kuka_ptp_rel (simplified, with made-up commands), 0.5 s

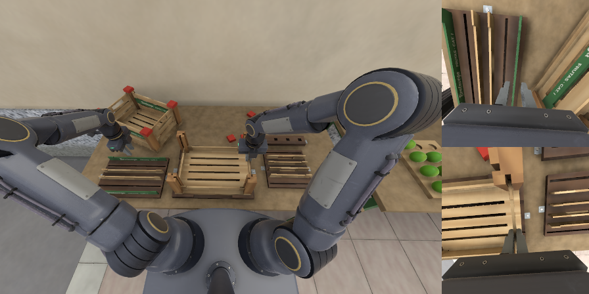R joints -21 31 -6 115 -24 42 35, 393 -120 132, -1 0 -100, 0 -100 0, 5. L joints 44 34 20 90 -37 54 -97, 447 453 103, 0 0 -100, 100 0 0, 24. Torso joints 535. Base. Camera 43 2 746, 56 1 -83, 1 -100 0

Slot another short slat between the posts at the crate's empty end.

R: PTP_REL {A1 0.96, A2 11.04, A3 -3.54, A4 1.07, A5 -3.46, A6 -12.88, A7 2.87}
R: GRIP(0.0)
L: PTP_REL {A1 0.92, A2 7.50, A3 -3.15, A4 -1.30, A5 -3.15, A6 -6.81, A7 0.54}
